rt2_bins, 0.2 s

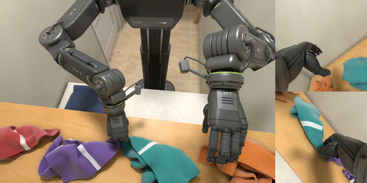R 626 -33 439, 4 1 -100, 97 26 4, 0, tips 13 44 103, 13 55 105, 5 38 54, -8 36 47, -18 35 43. L 657 182 622, 50 0 -86, -86 0 -50, 62, tips 12 -2 104, 17 -77 106, 4 -77 105, -10 -77 102, -23 -78 91. Base. Camera 733 73 977, -45 -15 -88, -15 98 -9

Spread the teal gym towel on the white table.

0 126 128 137 129 123 128 255 128 128 128 128 128 128 128 128 128 128 128 128 128 128 128 128 128 128 128 128 128 60 128 128 128 128 128 128 128 128 128 128 128 128 128 128 128 128 128 128
